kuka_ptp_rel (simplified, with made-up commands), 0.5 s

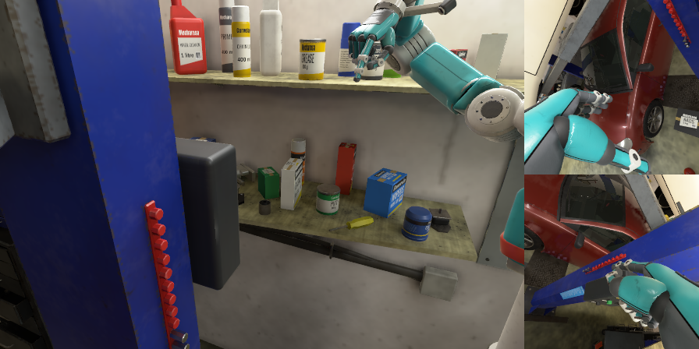R joints 19 115 23 110 114 -85 29, 246 -261 1600, 0 0 -100, 100 0 0, 0, tips 22 52 62, 19 75 79, 4 26 43, -6 25 40, -15 24 39. L joints 145 12 -86 91 108 -97 81, 252 -35 1628, 0 0 -100, -100 0 0, 63, tips 10 8 81, 14 -69 82, 3 -70 83, -8 -70 80, -19 -69 68. Torso joints 774. Camera 662 32 1646, -54 -74 -39, -81 59 -1

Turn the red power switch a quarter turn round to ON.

R: PTP_REL {A1 4.70, A2 -10.55, A3 -5.05, A4 -0.08, A5 -8.37, A6 3.00, A7 1.46}
R: SET_index({index_x 0.1, index_y -1.2, index_z 0.5})
R: SET_middle({middle_x -0.1, middle_y 0.1, middle_z -1.3})
R: SET_ring({ring_x -0.3, ring_y -0.2, ring_z -1.0})
R: SET_little({little_x 0.2, little_y 0.3, little_z -1.2})
L: PTP_REL {A1 0.00, A2 -0.30, A3 -0.02, A4 -0.51, A5 -0.04, A6 -0.06, A7 -0.21}
